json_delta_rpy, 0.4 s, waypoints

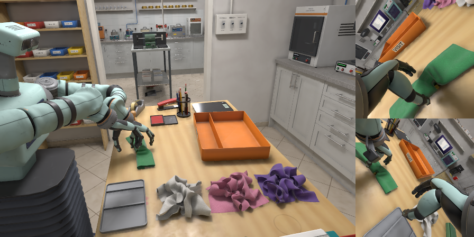R 468 -192 1052, 0 0 -100, 94 34 0, 44, tips 13 11 104, 18 68 106, 3 68 105. L 501 2 942, -3 -1 -100, -98 -19 3, 67, tips 12 0 104, 17 -79 105, 4 -79 105. Base. Camera 555 -868 1448, 11 90 -41, 99 -13 -3

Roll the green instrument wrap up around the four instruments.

{"right": {"position": {"x": 0.3, "y": 0.0, "z": -0.4}, "thumb": {"thumb_x": 0.1, "thumb_y": -0.2, "thumb_z": 0.0}, "index": {"index_x": 0.0, "index_y": 0.2, "index_z": 0.0}, "middle": {"middle_x": 0.5, "middle_y": 0.5, "middle_z": 0.6}}, "left": {"position": {"x": 0.0, "y": 0.2, "z": 8.3}, "thumb": {"thumb_x": 0.1, "thumb_y": -0.7, "thumb_z": 0.0}, "index": {"index_x": 0.2, "index_y": -0.8, "index_z": -0.2}, "middle": {"middle_x": 0.0, "middle_y": 0.3, "middle_z": 0.0}}, "base": {"forward": 0.2, "left": 0.0, "turn_left": 0.0}}
